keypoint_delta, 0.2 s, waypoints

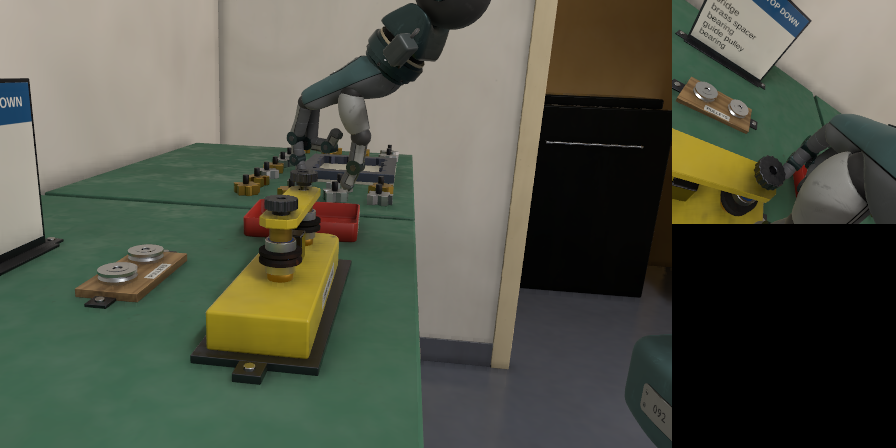R -9 114 644, -8 100 4, -85 -9 51, 30, tips 15 16 124, 14 79 125, 6 43 74. Camera 245, 1 26 96, 100 -4 0

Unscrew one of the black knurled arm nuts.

R472498500513496495519504488t500500500i501494500m500500500
